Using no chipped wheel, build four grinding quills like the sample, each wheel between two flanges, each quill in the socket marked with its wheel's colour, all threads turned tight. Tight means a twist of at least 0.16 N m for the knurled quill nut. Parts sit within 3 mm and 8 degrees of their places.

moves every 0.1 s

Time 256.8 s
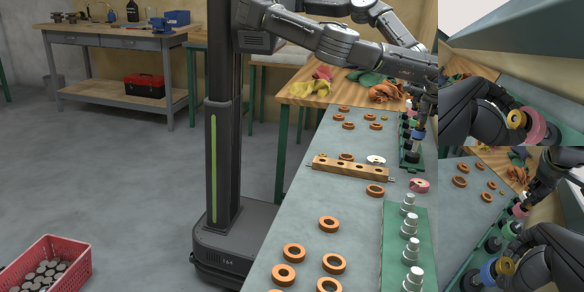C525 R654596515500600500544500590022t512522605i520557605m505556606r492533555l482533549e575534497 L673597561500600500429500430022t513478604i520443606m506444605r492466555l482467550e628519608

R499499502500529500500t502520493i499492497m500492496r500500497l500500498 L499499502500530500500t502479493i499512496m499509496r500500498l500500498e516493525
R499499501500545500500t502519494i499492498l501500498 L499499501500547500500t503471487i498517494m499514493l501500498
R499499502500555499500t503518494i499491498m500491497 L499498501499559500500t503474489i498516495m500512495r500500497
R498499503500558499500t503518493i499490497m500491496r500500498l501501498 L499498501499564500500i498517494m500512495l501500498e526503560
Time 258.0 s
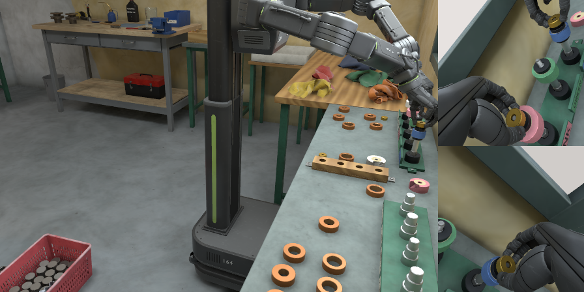C525 R654597515500600501582501443018t512525604i520556605m504555604r492534548l482534544e572527493 L673597562499600502448498585019t512476604i520443605m505445605r492466548l482466544e640517644

R499498501499560500500r500501499e544485539 L501498501498548500500t500494498i499507498m501504499l500499500
R499499501499556500500m501493498e544481543 L501498502498550500500t501488497i498509498m500505499
R499499501499557501500t502515495e546476552 L500498502498557501500t501485496m500505498r500499499
R499499500499559501500r499501499e546475561 L499498502498561501500t501484495i498510497m500506498l500499499
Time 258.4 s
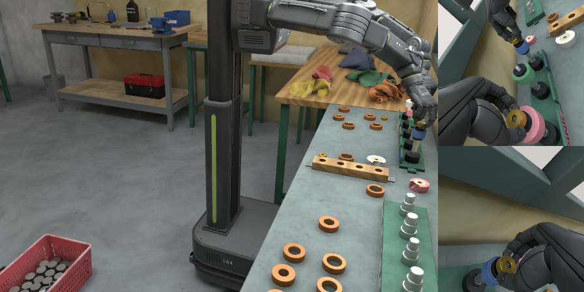C525 R654597515500600501532501405018t512525604i520556605m505555605r492535547l482535543e584521505 L674597562500600502498498600019t513477604i520444605m505446605r491465548l482465543e639529645

R499498500499547500500e536479553 L497498500497549501500t500486496i499510497r500499499
R500497500499530500500 L496499500497531501500t500488497m500505499r500499499
Lt500489497i499509498m500504499
L497498500500505499500i499508498
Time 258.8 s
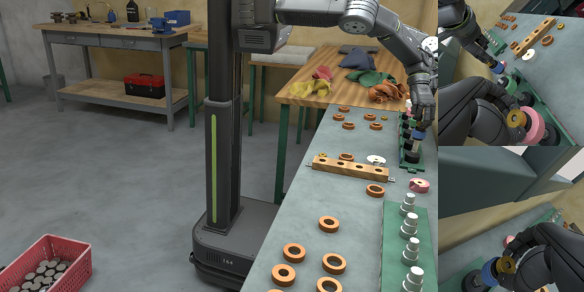C525 R654597515500600500492500400018t512525604i520556605m505555605r491536547l482535543e592516517 L673597562499600500540501592019t513477604i520445605m505446605r492464547l482465543e637535635

Lt500490498i499507499m500503499
Lt500492498i499506498m500502499
Lt500493498
Rt504515496m499492497r500501500 Lt500495499i499505499m500501500r500500501l500501501
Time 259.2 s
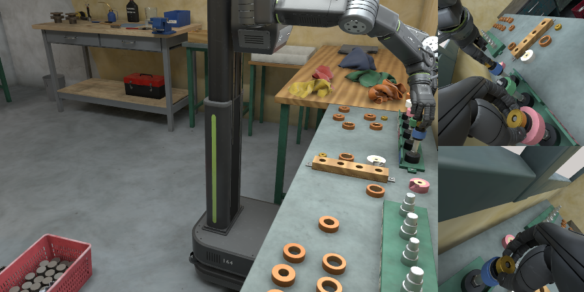C525 R654597515500600500491500400018t512525604i520556605m506556605r491536547l482535543e593516518 L673597561500600500541500591020t513477604i520445605m505446605r492464547l482465542e637535635

R498498501 Lt500496499i499504499r500501502l500501502
L498498501t500495499r500501503
R498498501 L498498501t500495499l501501502
Lm500501499
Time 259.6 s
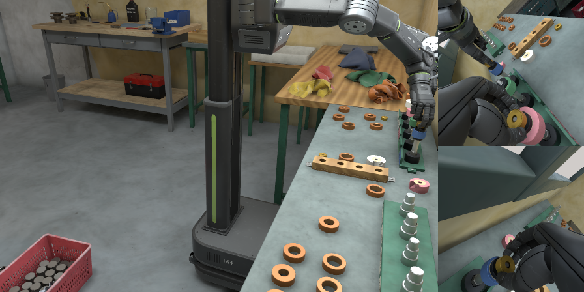C525 R654597515500600500491500400018t513524604i520556605m505555605r491536547l482535543e593516518 L673597561500600500541500591020t513478605i520444606m505446606r492465550l482466545e637535635

Rt502513496i498493498m500494497
Rt502512496
Ri499494498m500494498
Rt502513496i499493498 Lt500494499r500500501
Rt501507498i500496499m500497499 Lt500497500i499502500m500501500
R498498501500498500500t500501500i500499500m500499500 L498498501500499500500t500499500i500501500m500501500r500500499
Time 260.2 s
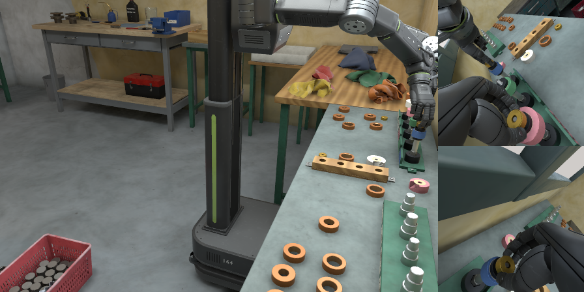C525 R654597515500600500491500400019t513524604i520556605m505555605r491536547l482535543e593516518 L673597561500600500541500591021t513478605i520444606m505446605r492465551l482466545e637535635

R498498501500491500500t500499500i500501500m500501500 L498498501500492500500t500501500i500499500m500499500r500500499
R499498501500478500500t500499500i499502500m500502500 L498498501500479500500t500502500i500498500m500498500
R499498500500463500500t500498500i499502500m500502500e487485480 L498498501500465500500t500502500i500498500m500497500
R498499500500449500500t500498500i500503500m500503500 L498498501500452500500t500503500i500497500m500497500
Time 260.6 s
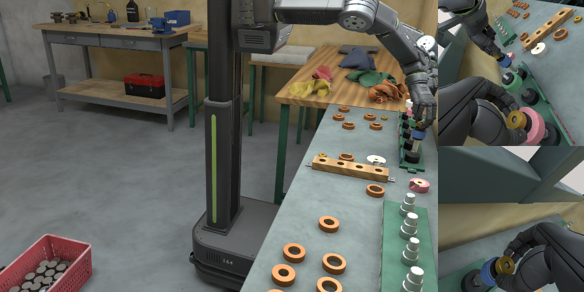C525 R654596515500600500516500401024t513522604i519559605m505557605r491536547l482535543e591513515 L674596562500600501518499598025t513480605i520442606m505443605r492465550l482466545e638533641

R497500501500441500500t500497500i500503500m500503499e471496459 L497498500499446500500t500503500i500496500m500495500r500500502l500500501
R497500501500438500500t500497500i500501500r500500501l500500501e462510451 L496498499499445500500l500501503
R498499500501437500500t500497500m500502500r500500502l501498502e458517451 L495499499498447501500e503467501
R498498499500435499500r500500503e458515457 L495499499498445501500r500500502l500501503e501486496
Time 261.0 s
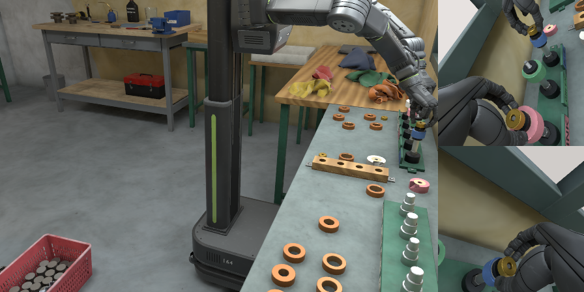C525 R654596515499600500574501433029t513518604i519560605m505560604r491536548l482534544e581513501 L673597562500600502460498592032t512483605i520438606m505439605r492465552l482467548e640522646

R498499499500432499500i501500500r500498504l501498502e462510465 L497499499498441500500
R498499500500432499500i501501500r500499503l500500504e470509474 L500497499498436499500r500500502
R498499500500435500500m501500500r500500503 L502497499498433498500l500500501
R499498499501443499500r500500502e487506491 L502497499499431498500r500500502
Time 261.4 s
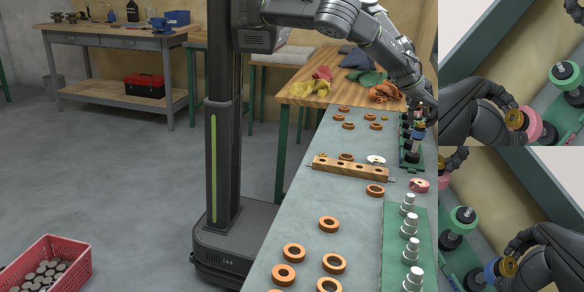C525 R653597516497600499600503499030t513518604i520561605m505561605r491535552l482533548e571515491 L673597562498600501412498547032t512483605i520438606m505438605r492465554l482468549e640523643

R501497498501450498500 L501498500500431498500e490510454
R503497499501453497500r500500501l500500501e489538494 L499499501500435499500e488500446
R502498499501451498500r500500501l500500501e492551499 L498499501501440499500r500501501e484489442
R499499499501446499500 L498500501501442499500e478485438
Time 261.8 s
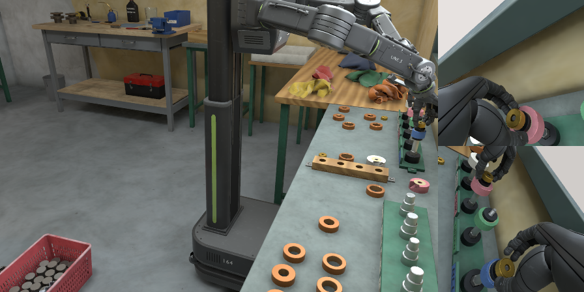C525 R654596515498600498587502549030t513518604i520561605m506561605r491535554l482533549e568522489 L673597561499600500402499480032t512483605i520438606m505438605r492466555l482468550e637524629

R498499500501438499500l501500501 L498500502502440500500e470486433
R498499502502440499500r500499501 L498498501501444500500e466490435
R499499504502457498500 L499496500500460499500
R499498504502476498500 L499495499500478499500
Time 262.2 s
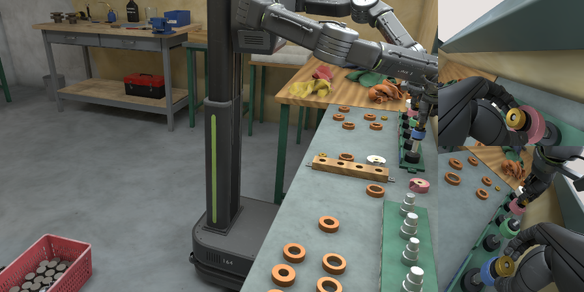C525 R654597515500600500547500588030t513518604i520561605m506561605r491534555l482533550e573533496 L673597561500600500426500432032t512483605i520438606m505438605r492466556l482468550e629519610

Rr500499501
hold
hold
hold
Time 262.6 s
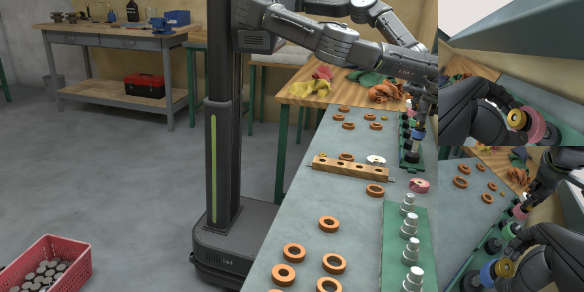C525 R654596515501600500542499591030t513518604i520561605m506561605r492534556l482533550e575534497 L673596561500600500429500429032t512483605i520438606m505438605r492466556l482468550e627520607

R499500501t500504500i500496500m500496500 L499500502t500494500i500507500m500505500
R499500501499501501500t500505500 L499500502
Ri500496500m500496500 Lt500494500m500505500
R499500502499504500500t500502500 L499500502500503500500t500497499i500503499m500501499
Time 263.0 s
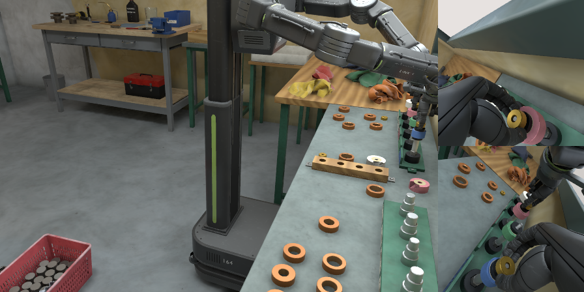C525 R654596515500600500543500590023t513522604i520557605m506557605r492533556l482533550e575534497 L673596561500600500429500429022t513478605i520443606m505444605r492466556l482468550e627520607

R499499502500515500500t501509498i499496499m500496499r500500499 L499500502500516500500t501490497i499506498m500503498r500500498l501499499e509498514
R499499501500529500500t502523492i498489497m499490496r500500498l500500498 L499500502499531500500t502484494i499510496m500506497l501500498
R499499501500545500500t504533484i498484494m499484493r500500497 L499499501499547500500t501484495r500500497
R499499502499555499500t504530486 L498498501499559500500t501482494i498512496m500507498l501500498
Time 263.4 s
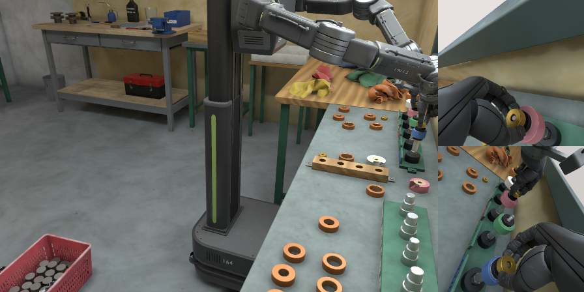C525 R654597514499600498570502572017t512526603i520556605m505556604r492533553l482533548e570532493 L673597561500600500410501457019t513476604i521444605m505445604r492466553l483467548e631517613

R498499503500558499500t504529487i498484494r500500498l501500498e486466485 L498498501499564500500t502480493i498513496m500508497r500500498l501500498e527504561
R498499504501557498500t504525489i497485495m500486494r500500498e494469492 L498498501499564500500t502479492r500500498e524515565
R498499504502557498500t504523491i498488497m500487496r500500498l501500498e498485497 L499498501499565500500i498514496m499509497r500500498l500500498
R499499504502560498500t504520493i498490498m500490497r500500498l500500498 L500497502499567500500t502480493m499508497r500500498l500500498
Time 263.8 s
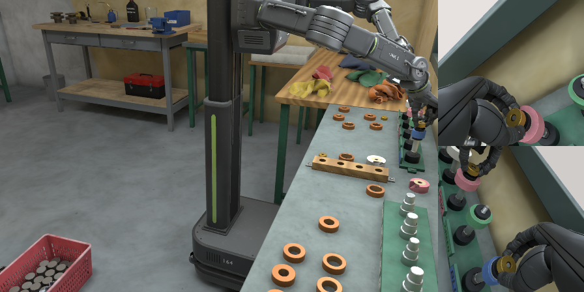C525 R654597515498600498598502518018t512525604i520555605m506556605r492533551l483533546e566523488 L673597561499600501403499525018t513475604i521444605m505445604r492467551l483467546e638517632

R500498502501563498500t503517495i499492498m499491497r500500498 L499498501499567500500t501481494i497513497r500500498
R501498501500566497500t503513496i498493498m499493497r500500498l500500498 L499498502499565500500t501483495i498512497m500507498r500500498l500499498
R501498500499567497500t503509497i499495498m499495498r500501498e525515520 L499498502498560500500t501485495i498510497m501505498r500499498e503500519
R501499500499568498500t503507498i499496499m500496499l500501498e533508527 L501498501498553499500t501488497i499509498m501504499
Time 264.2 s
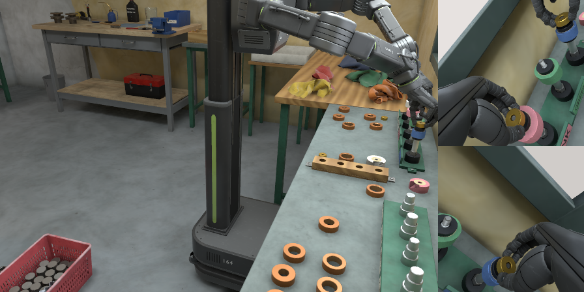C525 R654597515499600500587501451019t512524604i520555605m505556605r492534549l482533544e569527491 L672597562499600502442498582018t513475604i520444606m505445604r492466549l482466544e640516643

R500499501499565499500e541495534 L502498501498548499500t501492498i499508498m501503499l500499499e500531514
R499498501499560500500t503514497i499494499m500493498r500501499e544485539 L501498500498548499500t500494498i499507498r499499499
R499498501499556500500t504519494i498491497m500491496l500501500e544479543 L501498502498550500500t500494498i499506498m500502499
R498499501499557501500t504518494e545475551 L500498502498557500500t500494499i499505499r499499499
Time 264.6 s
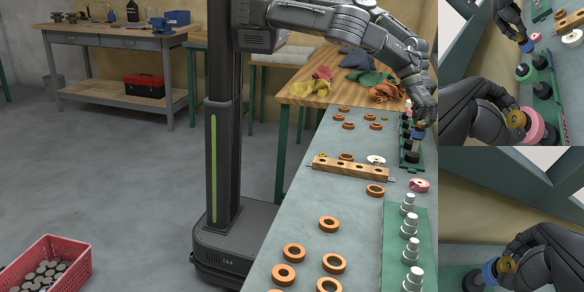C525 R654597515500600501540501408018t512524604i520555605m505555605r492535548l482534543e581523501 L673597562500600502491498600020t513477604i521444606m505445604r491465548l482465543e640526646

R498499501499559501500i498490497r500501499l500501500e546474561 L499499502498561500500t500492498i499506498r500499500
R499498500499547500500t503517495m500491498e535480552 L497498500498549501500t501487497i498508498m500504499
R500497501499530500500t503519494m500491497 L496499500498531501500r500499500
Ri499489497m500490497r499501499 Lt501487496i498509498m500505499r500499499
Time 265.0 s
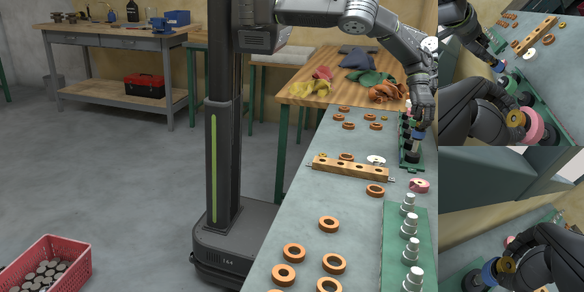C525 R654597515500600500494500400018t513524604i520555605m505555605r492536547l482535543e592516516 L673597562500600500539500592019t513476604i520444606m505445604r492464548l482465543e637535636

Rt503518494i499490497 Ll500499500
Rt503516495i499491498m500492497 Lt500489497m500504499
Rt503514496i498493498m500493497 Lt500490498i499507498m500503499
Rt502510497i499494498m500495498 Lt500493498i500505498m500502499
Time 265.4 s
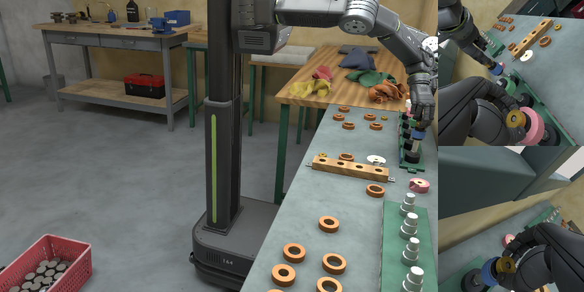C525 R654597515500600500491500400018t513524604i520555605m506555605r491536547l482535543e593516518 L673597561500600500541500591019t513477605i520444606m505446605r492464547l482465543e637535635

R499498501500499500500t501504499i500498499m500498499 L499498501500499500500t500497500i500502500m500501500
R499499501500497500500t500499500i501500500m499500500 L499498501500497500500t500500499i500499500m500499500
R499498501500485500500t500499500i500501500m500501500 L499498501500486500500t500501500m500499500
R498499500500470500500t500498500i500502500m500501500 L498499501500472499500t500502500i499498500m500498500
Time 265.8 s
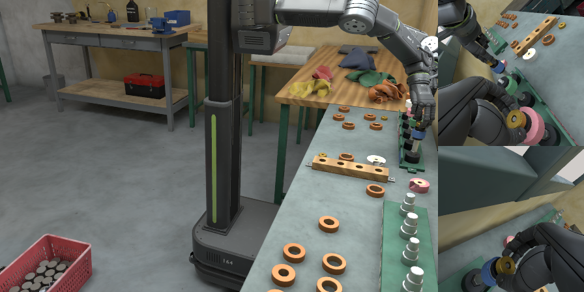C525 R654597515500600500499500400022t513522604i521557605m505557605r491536547l482535543e592515517 L673597561500600501534500594023t513478604i520443606m505444605r492464547l482465543e637535636

R498499500500454500500t500498500i499502500m500502500e484482475 L498498501500457499500t500502500i499498500m500498500
R497500500500443500500t500495500i500504500m500505500r500500501l500500501e475490463 L497498501500446499500t500504500i500494500m500495500r500500501l500501501
R497499501500438500500i499503500r500499504l500498502e465504453 L497498500499444500500i500496500m500495500r500502503
R497499501500437500500t500497500m500503500r500499503l501497503e460512451 L495499500498445501500r500503504l500501502e504461506
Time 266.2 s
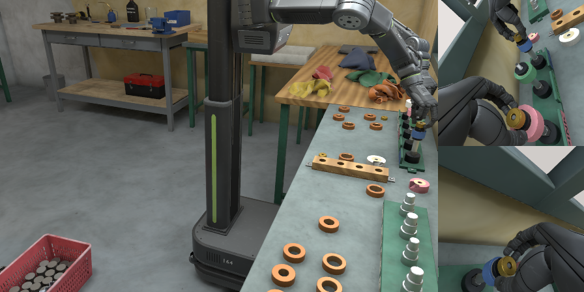C525 R654597516499600499555500417030t513518604i520560605m505561605r491535549l481534544e586511507 L674597562501600503479498598031t512482605i520438606m505439605r492465549l482465544e640527646

R498499500501435499500r500498505l500499503e457516454 L495499499498446501500i500500499m500499500r500501504l501502505e501479501
R499499499501433499500i500501500r500500503l500500503 L496499499498442501500r500500503l500501504
R498499500500432500500r500501503l501500503e466510470 L499498499498437500500r500500502l500501502
R498498500500434500500r500500502e473507479 L501497499498433498500r500500502l500500501
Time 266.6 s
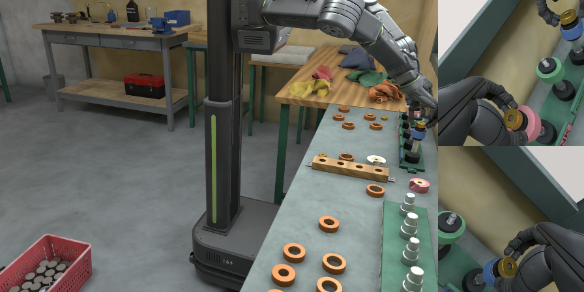C525 R654597516498600499597502474031t512517604i520561605m505562605r491535553l482533548e574515494 L672597562498600502426497567032t512483605i520438605m505438605r492466553l482467548e640522646

R498498500500439499500r500500502l501499502 L502497499498432497500l500500501
R500498498501447498500e490510491 L501498499499431498500r500500502e491512458
R502497498501452497500r500500501l500500501e492526494 L500499500500434498500l500500501e488502449
R503498499501452498500r500499501e491547497 L498499501500438499500l501500501e485493443
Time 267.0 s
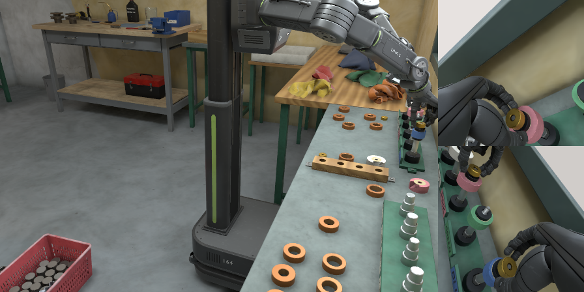C525 R654597515498600499595502532031t512517604i520561605m505562605r491535555l482532550e569517490 L673597561499600500400499502032t512483605i520438605m505439605r492466555l482467549e638525635

R501499499501448499500 L498499501501442499500r500500501e481487440
R499499500501441499500 L498499501502441500500l501500501e474488436
R498498501502437499500 L499499502502440500500l500500501e465488430
R498498503503449498500 L499498501501453500500
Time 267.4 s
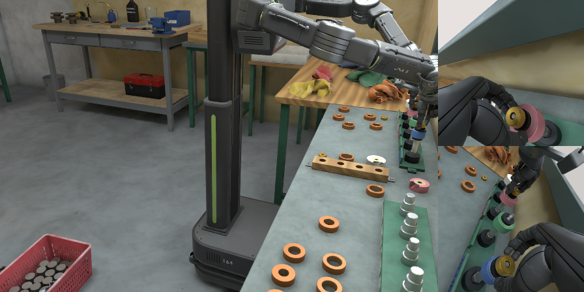C525 R654597514499600498559502581031t512517604i520561605m505562605r491534555l482533550e570531493 L673598562499600501418500442032t512483605i520438605m505439605r492466555l482467550e632521616

L499495499500471499500e477496464
R498499504501486499500
hold
hold
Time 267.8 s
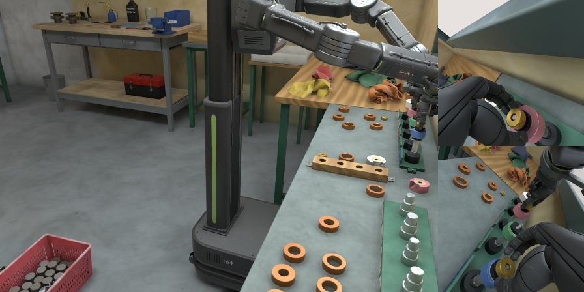C525 R654597515500600500542500591031t512517604i520561605m505562605r491534555l482533550e575534497 L673597561500600500429500429032t512483605i520438605m505439605r492466555l482467550e627519607

hold
Rt500502500i500498500m500498500 Lt500498500i500501500m500502500
Rt500505500i500495500m500495500 Lt500495500i500504500m500504500
R499499501499501500500m500495500 L499500502500501500500t500495500m500504500
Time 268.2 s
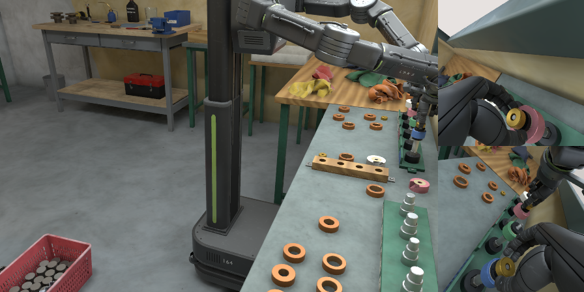C525 R654597515500600500542500591026t513520604i520559605m505559605r491534555l482533550e575534497 L673597561500600500429500429027t513480605i520440605m505441605r492466555l482467550e627519607

R499499501499503500500t500504500i500495500m500495500 L499500502500503500500t500495500i500504500m500504500
R499499501500515500500i500499500m500498500 L499500502499516500500i500504500m500504500e511500515
R499500501500529500500t501515496i499493498m500493497r500500499l500500499 L499499502499531500500t500494499i500502500m500502500e519495529
R499500501500545500500t503528489i498487496m499487494r500500497l501500498 L500499502499548500500t502481494i499508498m500507497r500500498l500500498
